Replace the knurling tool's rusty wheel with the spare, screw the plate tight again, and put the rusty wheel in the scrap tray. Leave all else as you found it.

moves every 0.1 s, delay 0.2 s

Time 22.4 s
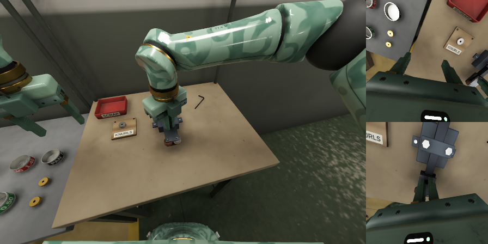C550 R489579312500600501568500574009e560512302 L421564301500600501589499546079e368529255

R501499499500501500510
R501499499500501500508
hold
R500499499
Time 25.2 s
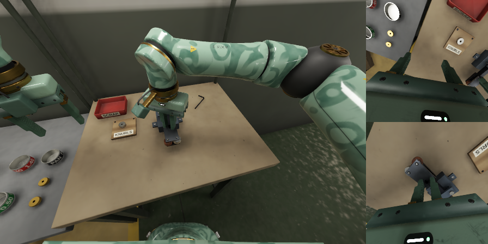C550 R489578312500600500414500551017e562531306 L421564301500600501589499546079e368529255

R500500499501558500500
R500500500500558500500e497516500
R500500500500559500500
R500500499500544500500
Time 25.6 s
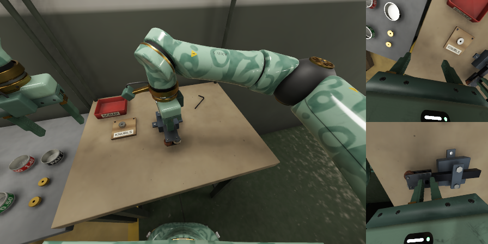C550 R489578312499600501485499599017e561537306 L421564301500600501589499546079e368529255

R501500499500519500483
hold
hold
hold
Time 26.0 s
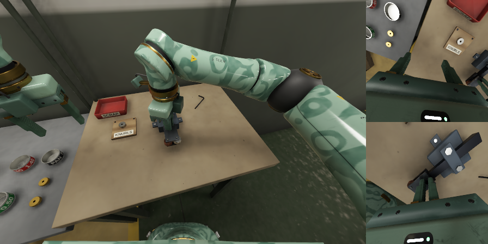C550 R489579312500600501525500597009e561540306 L421564301500600501589499546079e368529255

hold
R500499499500485500500
R500499500500461499500
R501499500500446499500
R501499500500442500500
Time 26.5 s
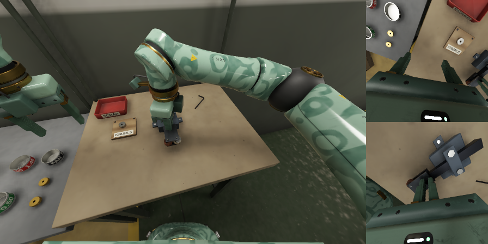C550 R489579312500600500497500600009e561537306 L421564301500600501589499546079e368529255

R501499500500441500500
R501499500500441500500e502487499
R501499500500441500500
R501499501500441500500
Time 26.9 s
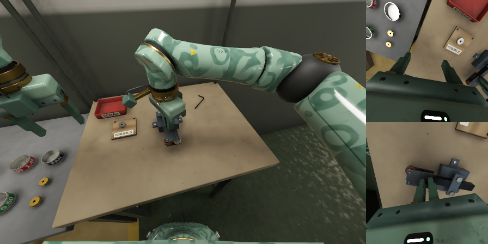C550 R489579312499600500421500561009e562531306 L421564301500600501589499546079e368529255

R500499501501441500500
R500499501501441500500e499489499
R500499501501441500500
R500499501500441500500
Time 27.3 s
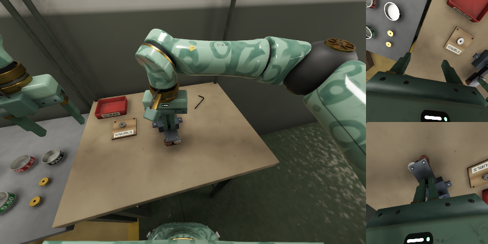C550 R489579312500600500403500476009e562526306 L421564301500600501589499546079e368529255

R500499501500441500500
R500499501501442500500
R500499500501442500500
R500499500500441500500e499492498
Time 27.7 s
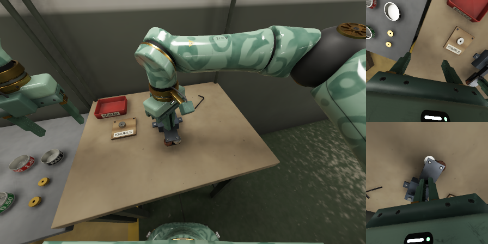C550 R489578312500600500457500409009e562521304 L421564301500600501589499546079e368529255

R499499500500441500500
R499499500500441500500
R500498499500441500500
R500498499500442500500
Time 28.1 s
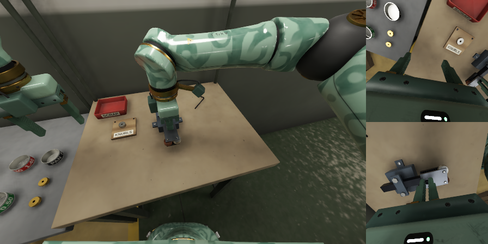C550 R489579312500600500544500410009e561517304 L421564301500600501589499546079e368529255

R500498499500442500500
R500498499500441500500e500497499
R500498499500442499500
R500498499500442499500
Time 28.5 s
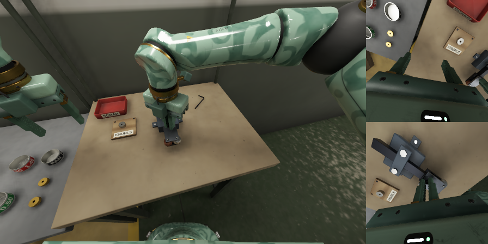C550 R489578312500600501598500478009e561515303 L421564301500600501589499546079e368529255

R501498499500442500500
R501498499500442500500
R501498499500457499500
R501498499500481499500
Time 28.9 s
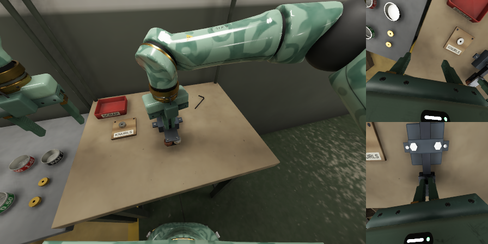C550 R489578312499600501579500562009e561512302 L421564301500600501589499546079e368529255

hold
hold
R500499499500500500500
hold
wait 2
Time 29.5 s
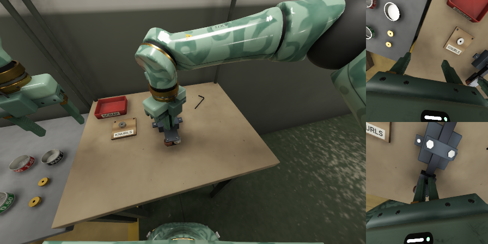C550 R489578312500600501567500574009e561512302 L421564301500600501589499546079e368529255

R501499499500500500510
R501499499500500500508
hold
hold
R500500500500503500500
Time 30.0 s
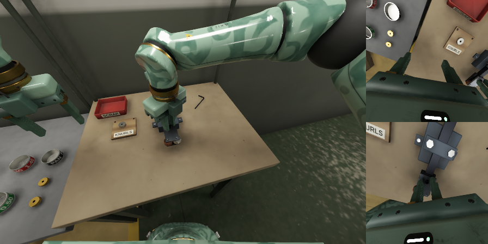C550 R489578312499600501567500575017e561512302 L421564301500600501589499546079e368529255

R500500499500523500500
R500499499500545500500
R500499499500556500500
R500499500500558500500
